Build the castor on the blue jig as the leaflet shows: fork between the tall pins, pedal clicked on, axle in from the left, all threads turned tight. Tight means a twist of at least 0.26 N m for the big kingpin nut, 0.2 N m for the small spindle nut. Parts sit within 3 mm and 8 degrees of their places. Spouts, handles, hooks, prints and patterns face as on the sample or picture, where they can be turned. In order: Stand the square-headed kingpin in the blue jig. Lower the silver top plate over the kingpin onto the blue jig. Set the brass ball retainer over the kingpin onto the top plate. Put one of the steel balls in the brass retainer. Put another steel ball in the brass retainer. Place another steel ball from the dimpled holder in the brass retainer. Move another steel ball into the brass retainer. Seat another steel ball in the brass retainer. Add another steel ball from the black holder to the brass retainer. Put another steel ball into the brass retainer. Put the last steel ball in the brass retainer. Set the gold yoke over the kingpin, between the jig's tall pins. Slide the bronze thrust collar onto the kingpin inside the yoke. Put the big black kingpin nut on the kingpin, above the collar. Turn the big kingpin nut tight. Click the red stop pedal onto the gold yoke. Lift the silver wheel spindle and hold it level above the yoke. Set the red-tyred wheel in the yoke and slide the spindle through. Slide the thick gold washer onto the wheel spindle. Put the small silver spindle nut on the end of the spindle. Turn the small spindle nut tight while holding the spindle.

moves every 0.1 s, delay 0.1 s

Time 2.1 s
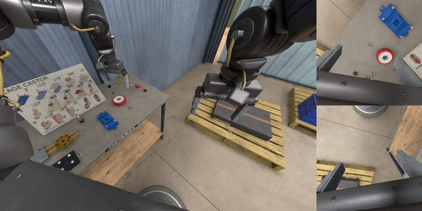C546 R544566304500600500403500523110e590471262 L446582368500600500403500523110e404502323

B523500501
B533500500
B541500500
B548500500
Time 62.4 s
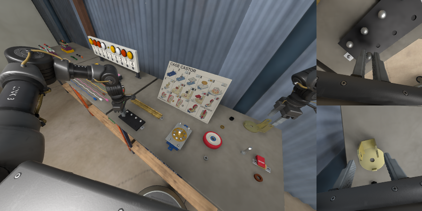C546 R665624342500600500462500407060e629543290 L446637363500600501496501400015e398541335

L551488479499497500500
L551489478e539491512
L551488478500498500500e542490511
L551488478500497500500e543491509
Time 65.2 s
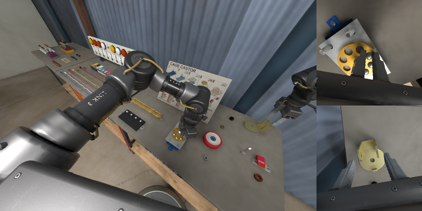C546 R665624342500600500462500407060e628543290 L538640324500600500513500401015e485544333

hold
L500499500
L500493500
L500484500
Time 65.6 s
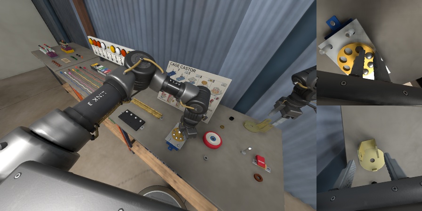C546 R665624342500600500462500407060e628543290 L538640324500600500513500401019e485544333

L499470500
L497459501500500500508
L486460506
L472470512500499500500
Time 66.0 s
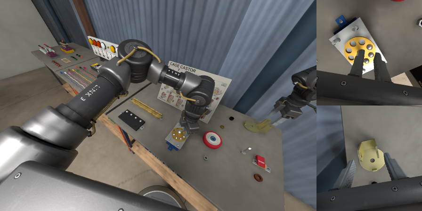C546 R665624342500600500462500407060e628543290 L538627325500600500512500401026e482536333

L461487518
L454501521500498500500
L452510522
L452511522500498500500
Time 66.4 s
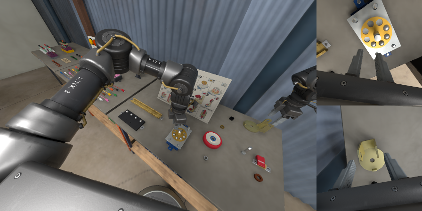C546 R665624342500600500462500407060e628543290 L521623332500600501514501401027e468531338

L453511521499498500500
L452512521500498500500
L452512521500498500500e456504505
L452511521500498501500
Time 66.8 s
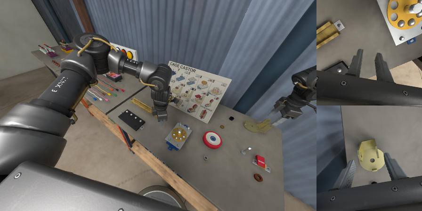C546 R665624342500600500462500407060e628543290 L502627341501600500517500401027e448534343

L452511522500498501500
L454512521500498500500
L455514520500498500500
L459516519
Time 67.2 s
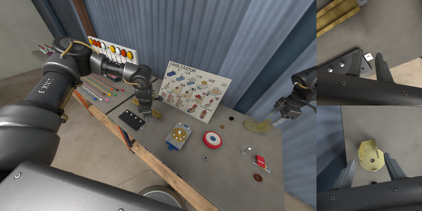C546 R665625342500600500462500407060e628543290 L482632350500600500520500402027e430536344

L472516513500499500500
L485514507
L494508502
hold
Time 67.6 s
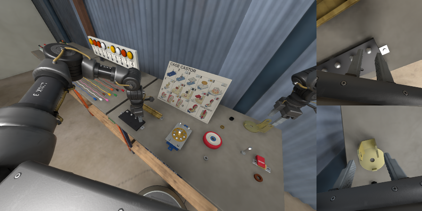C546 R665625342500600500462500407060e629543290 L472639354500600500521500402027e420541343

hold
hold
L500505500
L500511500
L500514500
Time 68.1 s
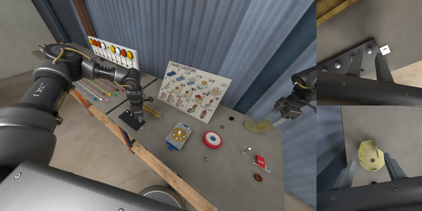C546 R665625342500600500462500407060e628543290 L472639354500600500521500402027e419542343

L500512500
L500507500
L500503499
hold
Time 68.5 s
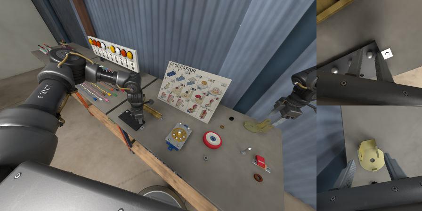C546 R665625342500600500462500407060e628543290 L472644354500600500521500402027e420545343

hold
hold
L500500500501500500485
hold
hold
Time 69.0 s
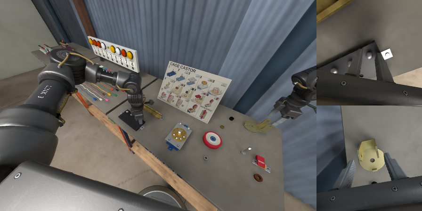C546 R665625342500600500462500407060e628543290 L472644354500600501521501402026e420545343

hold
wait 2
L501495500500499500500
L503488499
L514481495500496500500e512484500
